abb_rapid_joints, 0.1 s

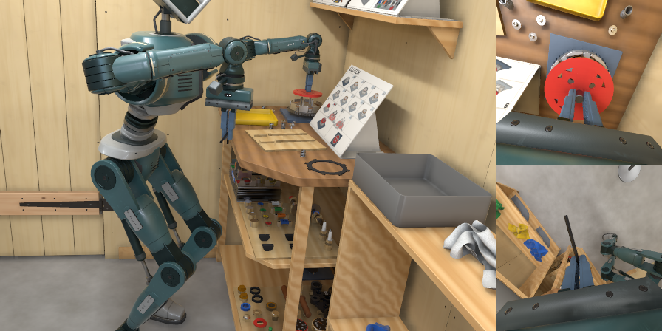R joints 126 74 -110 112 -75 101 -60, 382 -356 1027, 0 0 -100, -99 -13 0, 4. L joints 92 77 -79 56 -97 102 2, 406 653 974, 0 -1 -100, -40 92 -1, 15. Torso joints 343. Base. Camera 758 -1472 1388, -25 90 -35, 95 30 7
T_ROB_R: MoveAbsJ [126.5,73.8,-109.8,112.2,-75.2,100.6,-59.5], vmax, fine, tool0;
T_ROB_R: g_MoveTo 4.0;
T_ROB_L: MoveAbsJ [92.4,76.7,-79.0,55.6,-96.9,101.5,1.9], vmax, fine, tool0;
T_ROB_L: g_MoveTo 15.0;
Set_torso [343.3];
Set_base [0.0,0.0,0.0];

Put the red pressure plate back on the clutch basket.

T_ROB_R: g_MoveTo 0.5;
T_ROB_L: MoveAbsJ [90.9,76.6,-79.3,55.1,-96.2,99.8,2.0], vmax, fine, tool0;
T_ROB_L: g_MoveTo 0.0;
Set_base [-0.1,0.0,0.0];
